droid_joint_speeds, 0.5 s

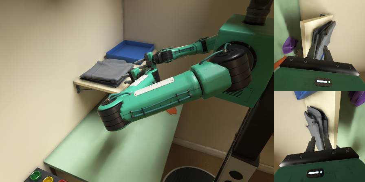R joints 48 44 -71 117 2 -51 -19, 634 -105 413, 84 35 -41, -41 -7 -91, 30. L joints 62 37 -93 122 -6 -79 7, 598 89 411, 91 -10 -40, 41 7 91, 30. Torso joints 933. Base. Camera 63 836 953, 43 -71 -56, -85 -53 2

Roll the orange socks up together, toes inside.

[0.03, 0.10, -0.02, 0.24, 0.20, -0.20, -0.03, 0.73, 0.02, -0.01, 0.01, 0.21, 0.18, -0.19, 0.00, 0.73, 0.000, 0.000, 0.000, 0.000]
